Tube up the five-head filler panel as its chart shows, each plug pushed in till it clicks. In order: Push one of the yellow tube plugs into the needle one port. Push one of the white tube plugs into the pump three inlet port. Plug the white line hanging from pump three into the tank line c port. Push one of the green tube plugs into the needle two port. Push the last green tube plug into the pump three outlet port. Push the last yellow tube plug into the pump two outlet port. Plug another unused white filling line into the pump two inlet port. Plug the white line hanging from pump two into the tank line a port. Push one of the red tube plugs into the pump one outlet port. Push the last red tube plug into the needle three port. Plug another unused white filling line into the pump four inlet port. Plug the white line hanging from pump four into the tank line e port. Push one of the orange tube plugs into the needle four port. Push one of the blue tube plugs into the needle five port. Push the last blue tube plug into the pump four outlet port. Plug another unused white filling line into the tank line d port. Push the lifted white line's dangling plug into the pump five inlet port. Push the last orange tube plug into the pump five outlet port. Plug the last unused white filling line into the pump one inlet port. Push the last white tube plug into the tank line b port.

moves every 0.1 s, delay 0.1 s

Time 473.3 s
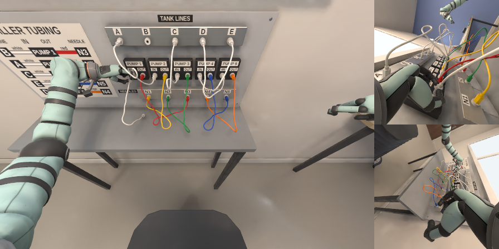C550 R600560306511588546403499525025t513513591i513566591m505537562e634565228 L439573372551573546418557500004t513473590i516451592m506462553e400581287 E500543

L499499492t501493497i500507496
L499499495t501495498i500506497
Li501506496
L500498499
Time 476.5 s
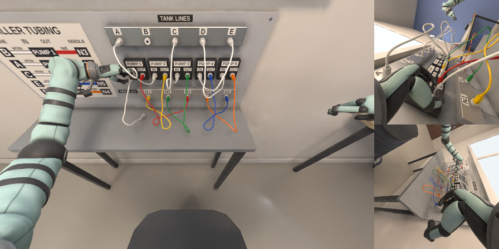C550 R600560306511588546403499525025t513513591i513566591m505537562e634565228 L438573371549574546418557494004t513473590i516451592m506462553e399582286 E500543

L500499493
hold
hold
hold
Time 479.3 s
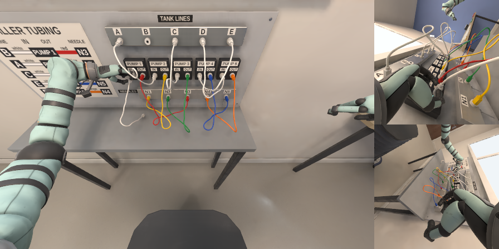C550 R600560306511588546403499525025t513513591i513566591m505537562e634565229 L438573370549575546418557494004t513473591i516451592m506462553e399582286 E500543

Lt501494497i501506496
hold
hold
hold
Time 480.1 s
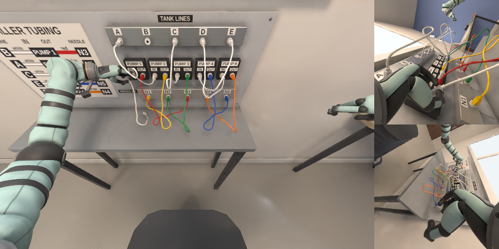C550 R600560306511588546403499525025t513513591i513566591m505537562e634565229 L438573370549575545418557494004t513473591i516451592m506462553e399582286 E500543

hold
hold
hold
hold
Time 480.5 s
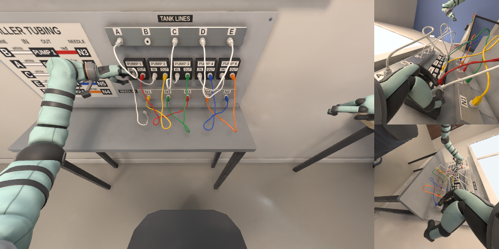C550 R600560306511588546403499525025t513513591i513566591m505537562e634565229 L438573370549575545418557494004t513473591i516451592m506462553e399582286 E500543

hold
hold
hold
hold
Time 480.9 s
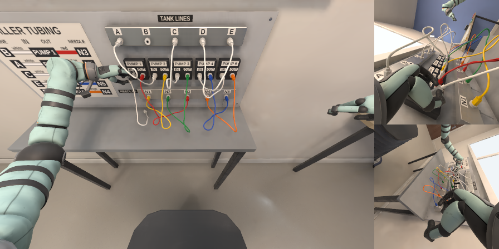C550 R600560306511588546403499525025t513513591i513566591m505537562e634565228 L438573370549575545418557494004t513473591i516451592m506462553e399582286 E500543

hold
L501502500497502500500
L503506503493504500500
L505507504492505500500
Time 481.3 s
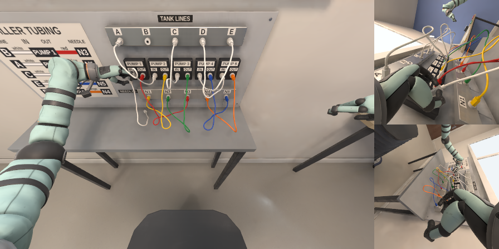C550 R600560306511588546403499525025t513513591i513566591m505537562e634565229 L439575371550577540418557493004t513473591i516451592m506462553e400581288 E500543

L505506503492505500500t502493496i501506497
L502503501495503500500i501505498
hold
hold
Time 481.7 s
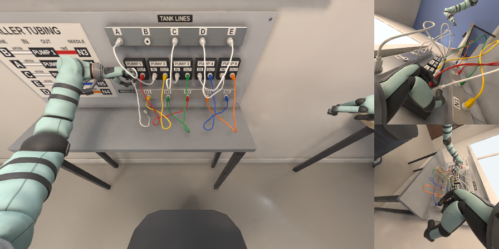C550 R600560306511588546403499525025t513513591i513566591m505537562e634565228 L440577372552579531418557493004t514473590i516451592m506462553e402577290 E500543

hold
hold
hold
hold
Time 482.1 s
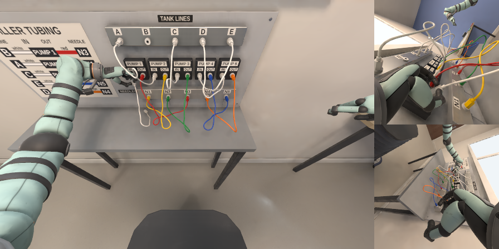C550 R600560306511588546403499525025t513513591i513566591m505537562e634565228 L440577372552579532418557493004t514473590i516451593m506462553e402577290 E500543

hold
hold
L500500500
L501501502500501500500
L500499503t500495498i500506496
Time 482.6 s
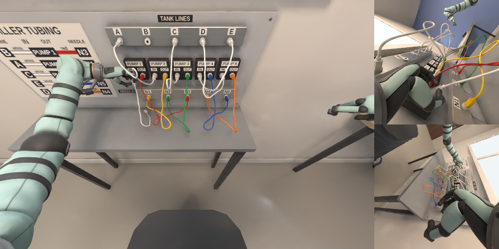C550 R600560306511588546403499525025t513513591i513566591m505537562e634565229 L441577372552579532418557493004t514473590i516451593m506462553e403577291 E500543

L499497503
L499496502
L498496501
L497495499499499500500
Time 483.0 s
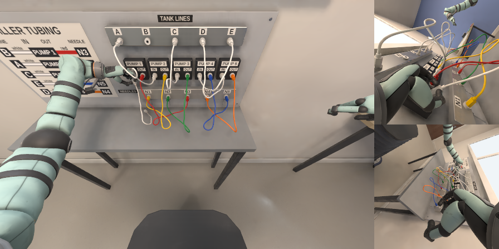C550 R600560306511588546403499525025t513513591i513566591m505537562e634565228 L440577374552579531418557493004t514473590i515451592m506462553e404575293 E500543

L496493498499498500500
L495491498499498500500t501493497
L495490498499498500500t501492496i502507496
L496492500t501490495i502509495
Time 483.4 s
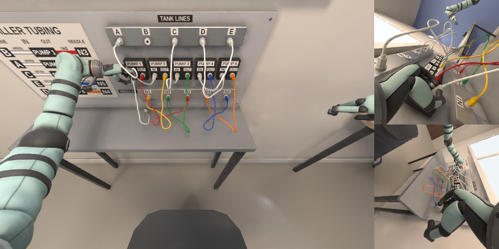C550 R600560306511588546403499525025t513513591i513566591m505537562e634565229 L439574374551580531418556491004t514473590i515451592m506462553e402574292 E500543

L497495501t501491496i502507496
Lt500493497i500506497
Lt500494497i500505497
Lt500493497i500506497
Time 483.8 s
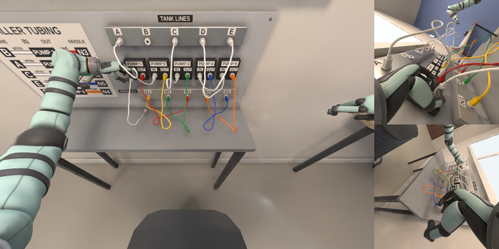C550 R600560306511588546403499525025t513513591i513566591m505537562e634565229 L438573374551580531418556490004t514473590i516451592m506462553e402573292 E500543

Lt500492496i501508496
Lt501494497i501506497
hold
hold
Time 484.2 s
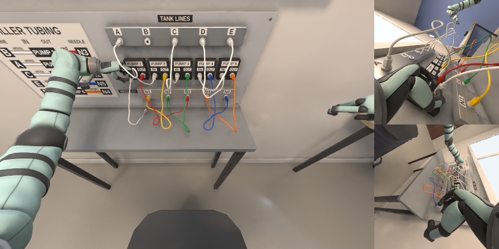C550 R600560306511588546403499525025t513513591i513566591m505537562e634565229 L438573374551580531418556490004t514473590i515451592m506462553e402573293 E500543

L499498497
L499498494t500494497
L499499492
L500499491
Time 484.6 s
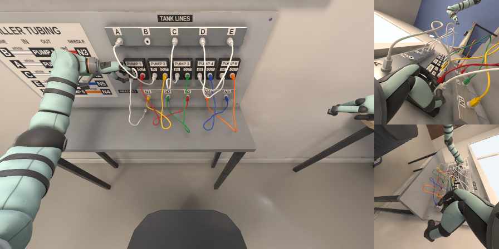C550 R600560306511588546403499525025t513513591i513566591m505537562e634565228 L438573373551580531418556490002t514472590i516453591m506462553e401575291 E500543

L500499491t502495499i501504498
L499499493t502495499i501504498
L499499496t501499503i500501502m500501510
L500498498t500498502
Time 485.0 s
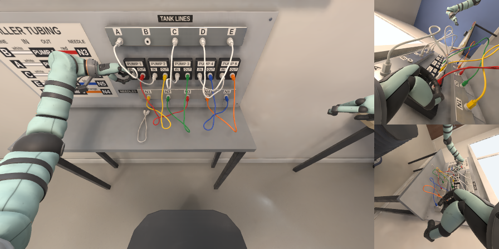C550 R600560306511588546403499525025t513513591i513566591m505537562e634565229 L438573370551580531418556490000t515467588i517457589m506462553e399576289 E500543

Lt499497502
hold
L493501492t500501505i499497505
L485504484501499501500t500519513i497481513
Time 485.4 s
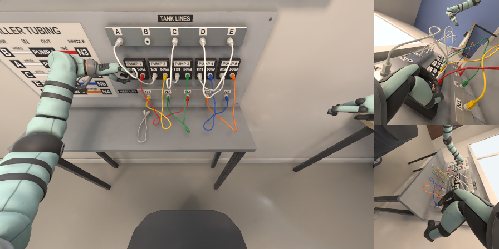C550 R600560306511588546403499525025t513513591i513566591m505537562e634565228 L438573370551580531418556490000t514466591i516456592m506463562e398577288 E500543

L479511479502498506500t500534513i497467513
L476520477503496511500t499536508i498464507
L479528481504495515500t499525501
L485535487504494519500t499513499i500489498
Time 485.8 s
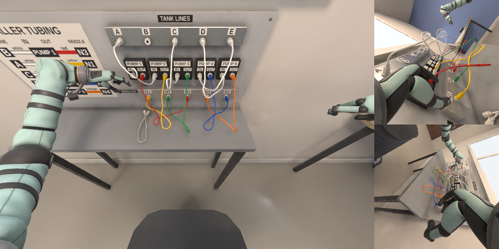C550 R600560306511588546403499525025t513513591i513566591m505537562e634565229 L429580361539584537412547487045t514499606i513420606m506463563e390583277 E500543

L492539495505494521500i500497499
L496540501506495522500
L500539508506496522500
L504537514505496521500
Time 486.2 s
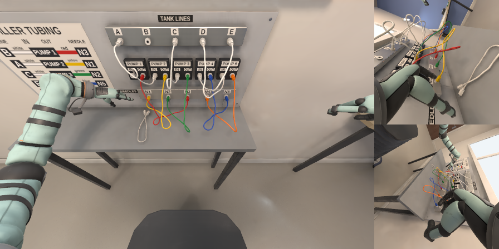C550 R600560306511588546403499525025t513513591i513566591m505537562e634565229 L424598361508589546403518482054t513507604i513417606m506463563e390589272 E500543

L508533519504497517500
L511529523504498513500
L511522523503499509500
L509515519
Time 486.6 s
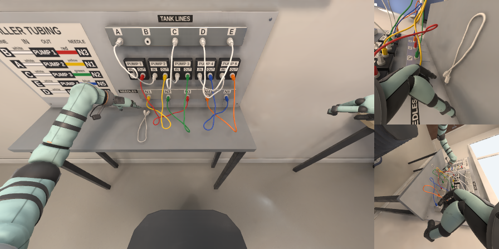C550 R600560306511588546403499525025t513513591i513566591m505537562e634565229 L427613370486585550402496479055t513507604i513417606m506463563e398592278 E500543

L507509512
L504503507
hold
hold
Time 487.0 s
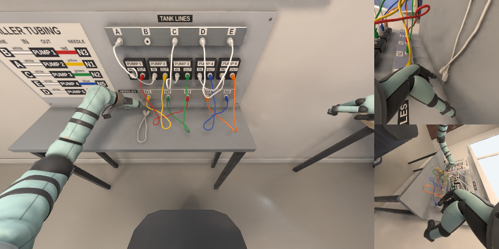C550 R600560306511588546403499525025t513513591i513566591m505537562e634565228 L430617375484585551402494479055t513507604i513416606m506463563e401592281 E500543

hold
hold
L499505499
L499511498
L499511498
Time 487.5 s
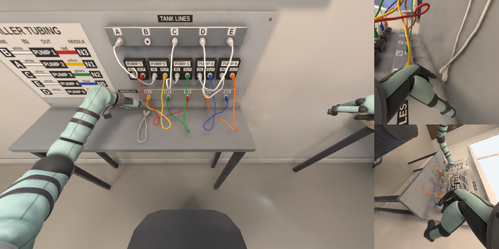C550 R600560306511588546403499525025t513513591i513566591m505537562e634565229 L430619375484585551402494479055t513507604i513416606m506463563e401593280 E500543

L499509498
L500506499
L499503499
L496501498
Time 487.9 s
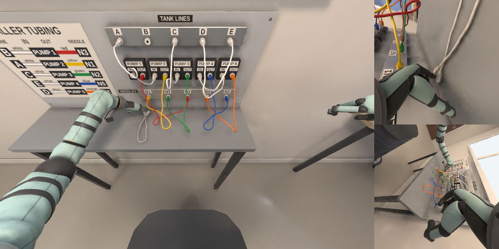C550 R600560306511588546403499525025t513513591i513566591m505537562e634565229 L430623375484585551402495479055t513507604i513416606m506463563e402595280 E500543

L493501497
L491500496
L488500494
L485500494i500498499
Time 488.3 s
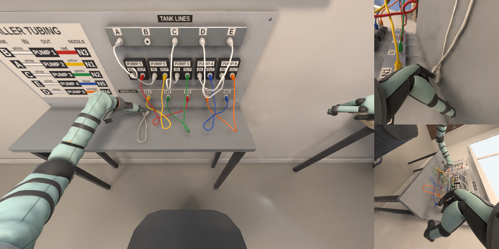C550 R600560306511588546403499525025t513513591i513566591m505537562e634565229 L427623374484585551402495479055t513507604i512416605m506463563e400595278 E500543

L482500494e496502495
L481499493
L482499493i501497499
L483499494
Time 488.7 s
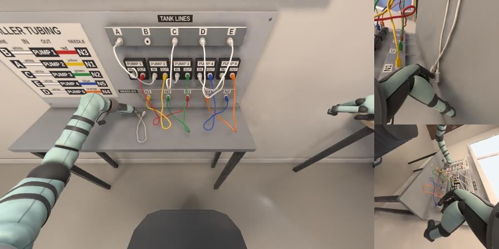C550 R600560306511588546403499525025t513513591i513566591m505537562e634565229 L419624371484585551402495479055t513507604i512416605m506463563e397595275 E500543

L485499495i501496499
L489499496
L494498497i500496499
L499494498
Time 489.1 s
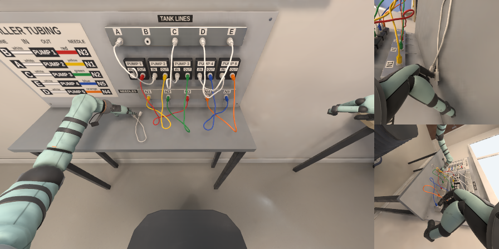C550 R600560306511588546403499525025t513513591i513566591m505537562e634565229 L414624370484585551402495479056t513507604i513413605m506463563e395595273 E500543

L504488499t500497500
L510481499t500493498i499500500
L514477498t500490493i500501500
L514482498t500488487
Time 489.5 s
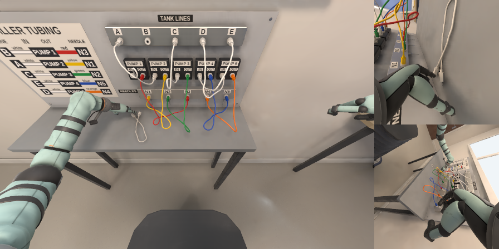C550 R600560306511588546403499525025t513513591i513566591m505537562e634565229 L417618369484585551402494479051t513502604i513412604m506463563e394593274 E500543

L512489499t500490495i500507502m500500499
L506494500t499502500i500505501m499500500
Lt500500496i500509494
L500499499t500500495i500510489
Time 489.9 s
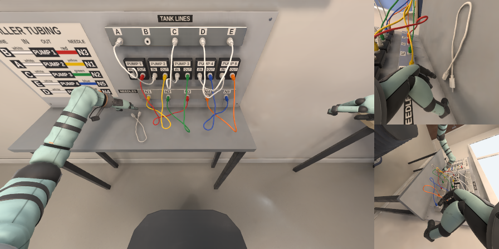C550 R600560306511588546403499525025t513513591i513566591m505537562e634565229 L421614370484585551402494479040t513493598i513419606m505463562e395592275 E500543

Lt500498497i500509491
Lt500493498i500507501m501500498
Lt500500499i500499498m501500500
Lt500499500i500501498
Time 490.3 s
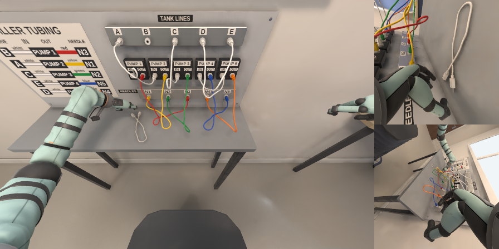C550 R600560306511588546403499525025t513513591i513566591m505537562e634565229 L421614370484585551402495479030t513489593i513430599m505463562e395592275 E500543

L500499499t500503499i500499493m500500501
Li500500496
hold
hold
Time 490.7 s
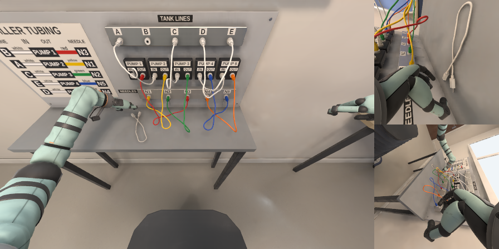C550 R600560306511588546403499525025t513513591i513566591m505537562e634565229 L421614370484585551402495479032t513491592i513430593m505463562e395592275 E500543

L491499501t500503503i500497503
L483500503t500507509i500491510
L487503502t500511512i500487512
L495505500t500512509i500489508
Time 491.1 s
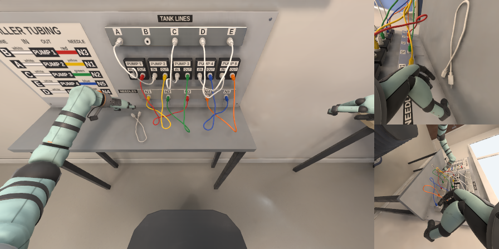C550 R600560306511588546403499525025t513513591i513566591m505537562e634565229 L417615371484585551402495479041t513496598i513422600m505463562e394591276 E500543

L499507499t502509504
L500509499t499504501
L500510499
L499511499
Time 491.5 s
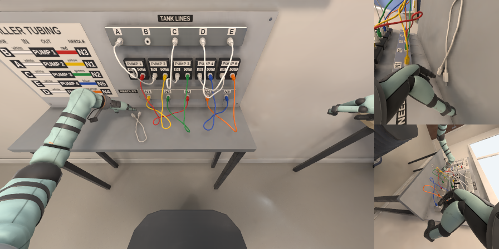C550 R600560306511588546403499525025t513513591i513566591m505537562e634565229 L416619371484585551402495479056t513507604i513414605m505463562e395593275 E500543

L499510499
L500507499
L502504499
L505501499
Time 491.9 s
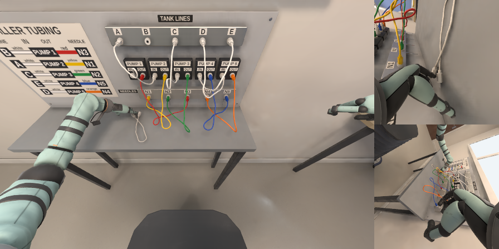C550 R600560306511588546403499525025t513513591i513566591m505537562e634565229 L417623371484585551402495479056t512507604i513414605m505463562e396595274 E500543

L508499498
L511498498
L513499498
L513499498
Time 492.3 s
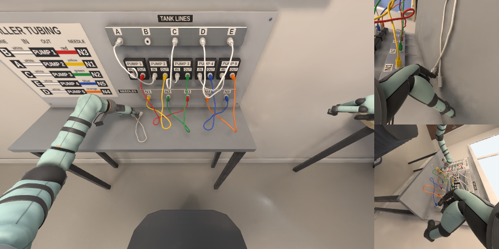C550 R600560306511588546403499525025t513513591i513566591m505537562e634565229 L421624370484585551402494479056t512507604i513414605m505463562e397596275 E500543

L510498498
L507497498t500497500i500503500
L502494498t501494498i500508496
L498489499t500490493i500512490
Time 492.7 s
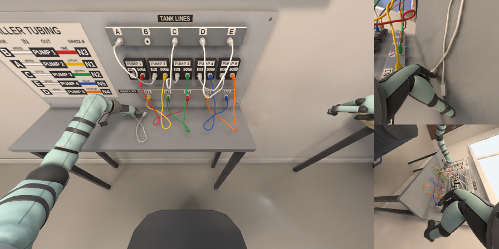C550 R600560306511588546403499525025t513513591i513566591m505537562e634565229 L425623370484585551402494479052t512505605i513417605m505463562e398596275 E500543

L497482499t500488487i500512486
L499479498t500489488i501509490
L504487499500502498500t501489492i501509495
L507496500501505497500t501490497i501510499
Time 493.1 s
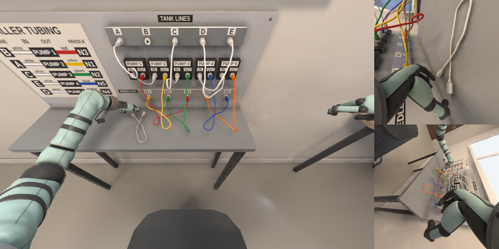C550 R600560306511588546403499525025t513513591i513566591m505537562e634565229 L424617370485585551402495479031t513491593i513432592m505463562e396593276 E500543

L509501501501508496500t501492499i501505500
L510503501501509494500t500496499i500505500
L510502501502510493500i500504500
L510501501502511493500
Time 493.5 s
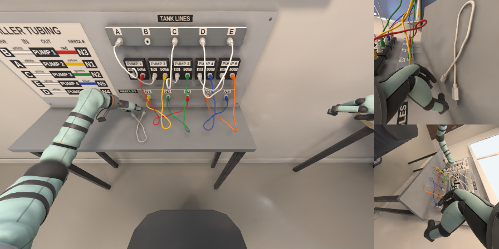C550 R600560306511588546403499525025t513513591i513566591m505537562e634565229 L429618371497584553400502491018t514482591i514440592m505463562e399594277 E500543

L510502500501512493500t500499500
L510502500501512493500t501497500
L510502501500511494500t500499500i500502499
L510502501500509495500t500496499i501505498m500500498
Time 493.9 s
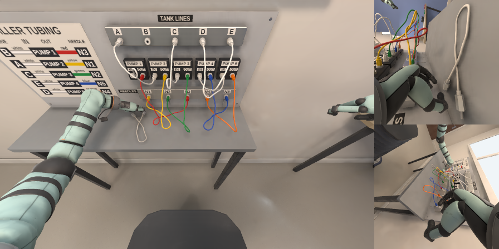C550 R600560306511588546403499525025t513513591i513566591m505537562e634565229 L434619371516583554401513509015t514480590i514443592m505463562e403593282 E500543

L508501500500507495500t500499500i500501500m499500500
L506501500500505497500t500496499i500503499m500500499
L504500500500503499500t500499501i499497501m500500501
L502499499
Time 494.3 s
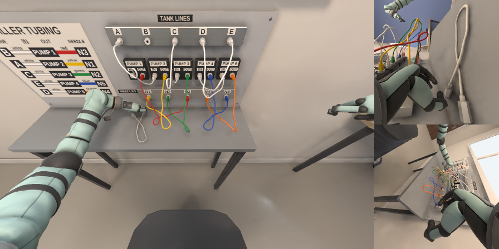C550 R600560306511588546403499525025t513513591i513566591m505537562e634565228 L438620372526582552404518519010t514477590i515446591m505463561e406592285 E500543

hold
L500499499i500499500
L500499499500500499500
hold
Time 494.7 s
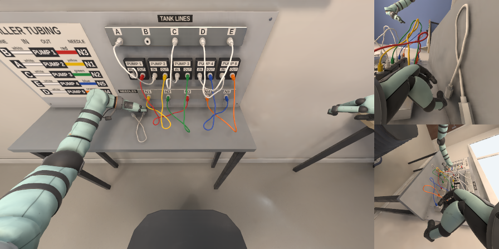C550 R600560306511588546403499525025t513513591i513566591m505537562e634565229 L439620372526582551404519519012t514477591i514443591m505463562e407592285 E500543

hold
L498505500497498501500
L497511501494496502500
L498512501495497502500
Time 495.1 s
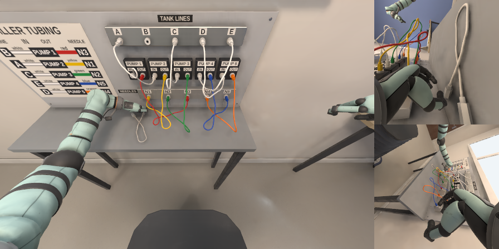C550 R600560306511588546403499525025t513513591i513566591m505537562e634565229 L438623372525584549403519517012t514477591i514443591m505463562e408592286 E500543

L499510499
L499508498500500500500
L499505499
L499502499
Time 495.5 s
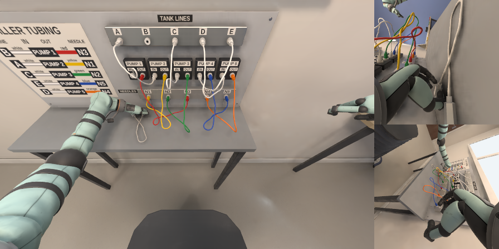C550 R600560306511588546403499525025t513513591i513566591m505537562e634565229 L438627373523585547403519514011t514477590i514443591m505463562e409592286 E500543

Lt501501500
hold
Lt502498500i500502500
Lt502496501i501505500
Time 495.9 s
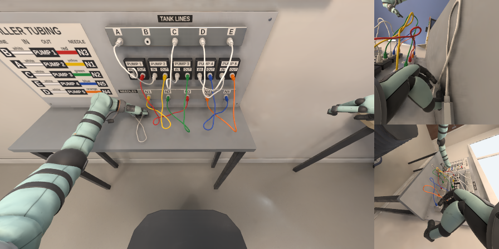C550 R600560306511588546403499525025t513513591i513566591m505537562e634565229 L438627373523585547403518514011t513477589i514443591m505463562e409592286 E500543

hold
Li500505500
Li500505500
Lt501501500i500502499
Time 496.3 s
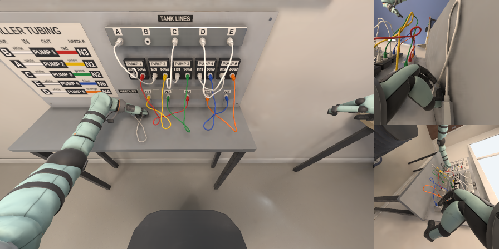C550 R600560306511588546403499525025t513513591i513566591m505537562e634565229 L438627373523585547403518514005t513473590i515448592m505463562e409592286 E500543

Lt501496498i501506496m500500498
Lt502491495i502510493m500500497
Lt502490495
Lt502489496i502511495m500500497
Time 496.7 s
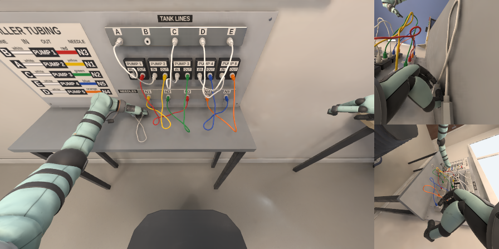C550 R600560306511588546403499525025t513513591i513566591m505537562e634565229 L438628373523585547403518514003t513472588i515450590m505463560e409592286 E500543

hold
Lt502494499i501508497m500500497
Lt503492498i502509496
Lt502496499i501505497m500500497
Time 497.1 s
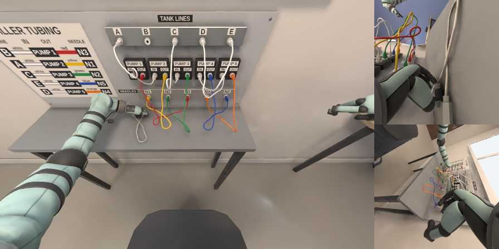C550 R600560306511588546403499525025t513513591i513566591m505537562e634565229 L438628373523585547403518514003t513472589i515450591m505463557e409592286 E500543

Lt502495498i501506496
Lt502493498i501508496m500500498
L499498499t503491497i502510495m500499498
L498489496t502490496i502511494
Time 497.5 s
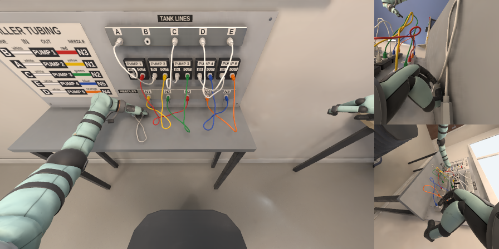C550 R600560306511588546403499525025t513513591i513566591m505537562e634565229 L438628373523585547403518514003t513472589i515450591m505463554e409592286 E500543

L496479492t502491496i502510494
L491469487499499497500t501495499i501506497
L487462483498498495500t502494498i502507496
L484458481498497492500t502493497i502508495
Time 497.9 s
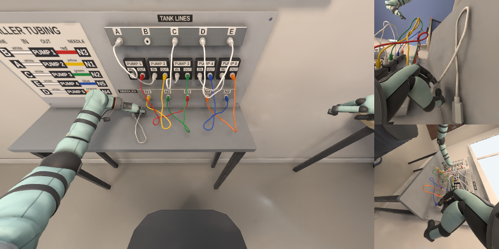C550 R600560306511588546403499525025t513513591i513566591m505537562e634565228 L435618369524585546403521513004t514472589i515450592m505462553e401592281 E500543

L484457481497497489500t502491496i502509494
L488454484497496487500t502490496i502510494
L492453488497496487500i502511494
L497452492497496487500t502488495i501512493
